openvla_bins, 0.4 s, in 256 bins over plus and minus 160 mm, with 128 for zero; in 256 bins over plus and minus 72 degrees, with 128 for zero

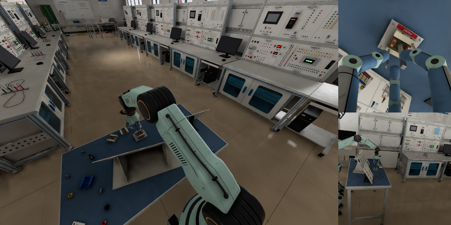R -247 112 826, -1 73 68, 83 -38 41, 22, tips 0 -19 146, 16 10 146, -16 10 146. Base. Camera 748, 0 -74 -68

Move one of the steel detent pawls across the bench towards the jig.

159 82 77 128 119 120 46 128 127 128 129 128 128 127 128 128 128 128 128
